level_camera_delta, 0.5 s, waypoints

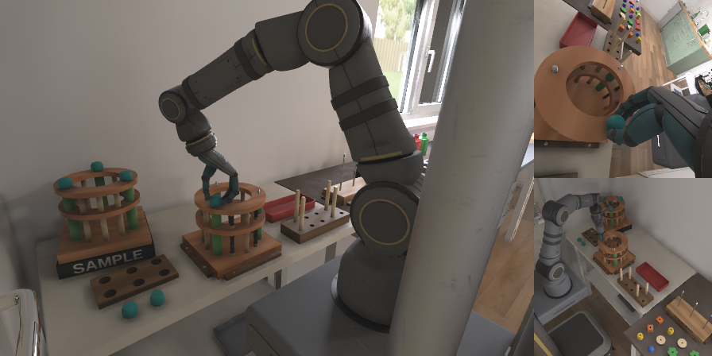R -105 270 605, -21 98 -3, 97 21 14, 23, tips 13 20 104, 19 56 105, 6 56 105. Base. Camera 442, 1 34 94, 100 -3 0

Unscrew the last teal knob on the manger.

R498500501500350499483t501512497i500495498m500493497 B500500500
